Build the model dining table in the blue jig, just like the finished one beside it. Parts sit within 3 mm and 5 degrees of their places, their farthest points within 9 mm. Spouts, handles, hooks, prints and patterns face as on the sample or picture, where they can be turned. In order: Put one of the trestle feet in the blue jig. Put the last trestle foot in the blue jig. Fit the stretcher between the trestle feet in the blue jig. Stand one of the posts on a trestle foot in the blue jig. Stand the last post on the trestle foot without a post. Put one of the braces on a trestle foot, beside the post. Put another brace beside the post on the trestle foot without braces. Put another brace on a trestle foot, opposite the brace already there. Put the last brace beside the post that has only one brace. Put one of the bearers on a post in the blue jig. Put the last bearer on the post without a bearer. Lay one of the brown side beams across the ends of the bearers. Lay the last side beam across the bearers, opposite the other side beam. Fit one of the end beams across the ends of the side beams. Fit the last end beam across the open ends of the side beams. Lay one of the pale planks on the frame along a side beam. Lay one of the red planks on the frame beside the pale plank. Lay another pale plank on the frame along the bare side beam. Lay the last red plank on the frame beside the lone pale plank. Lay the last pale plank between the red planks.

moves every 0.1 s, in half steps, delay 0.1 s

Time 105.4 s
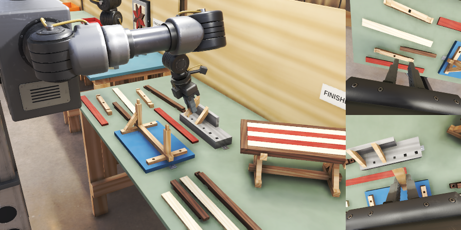C528 R522644528530593519551501414015e526556468 L438633613501600500551500414024e385541631

R426458417e489416496
R426458417e484418501
R431464422e483434505
R440472432e482450509
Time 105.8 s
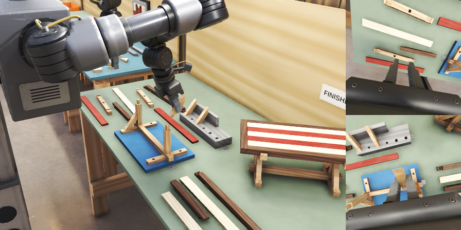C528 R507636512530593519551501414015e525540466 L438633613501600500551500414024e385541631

R446488439e473458523
R448506441498502502500e471470535
R451524446e476498542
R460536454e481524545
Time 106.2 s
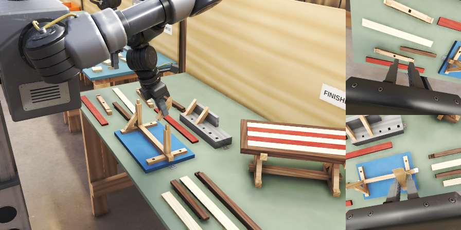C528 R497635500530594518550501414015e520532469 L438633613501600500551500414024e385541631

R470552466
R483568481
R492584490
R500592498
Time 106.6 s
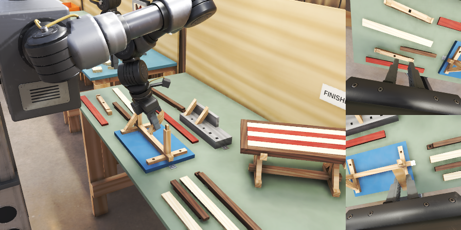C528 R491648494530594517550500413015e518545479 L438633613501600500551500414024e385541631

R500586498
R500574498
R500554498
R500536500
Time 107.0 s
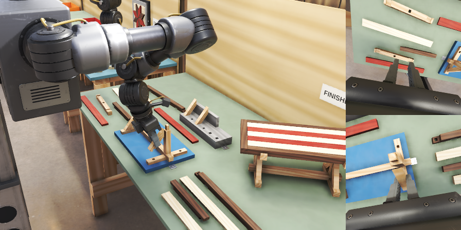C528 R491663494530594517550500414015e520562478 L438633613501600500551500414024e385541631

R500518500
hold
hold
hold
R502506502
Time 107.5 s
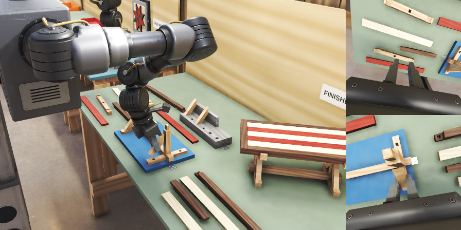C528 R491665494530594517550500414015e521564477 L438633613501600500551500414024e385541631

R506512503
R507516505
R506516503
R502514502500498500500
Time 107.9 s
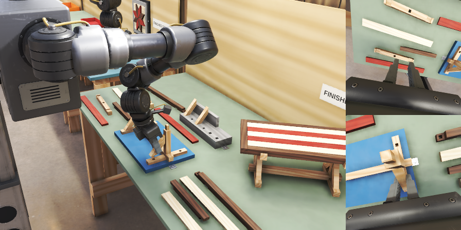C528 R492668495530594517550500414015e521567476 L438633613501600500551500414024e385541631

R500514500
R500516500
R500518498e498512500
R500522500
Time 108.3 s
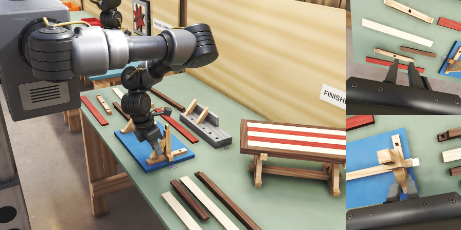C528 R493669495530594518551500414015e522568475 L438633613501600500551500414024e385541631

R500528500 L502500500
hold
hold
hold
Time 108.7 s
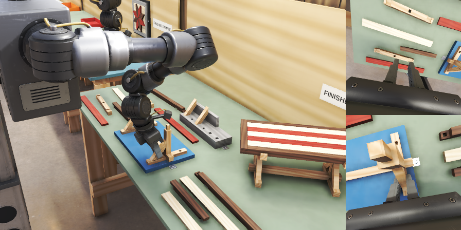C528 R493672495530594517551500414015e521570475 L438633613501600500551500414024e385541631

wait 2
R498504500
R500500500500500500510
R500500500500500500509
hold
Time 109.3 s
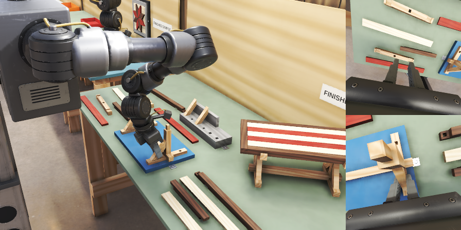C528 R493672495530594517551500414015e521570476 L438633613501600500551500414024e384541631

hold
hold
hold
R500488500
R500476500
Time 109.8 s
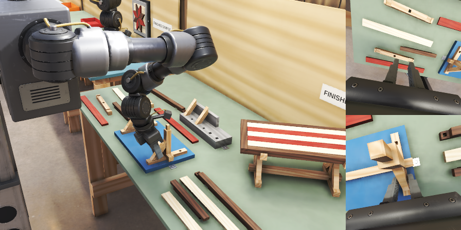C528 R493672495530594518551500414024e521570475 L438633613501600500551500414024e384541631

R500460500
R498452500
R498446500
R498446500
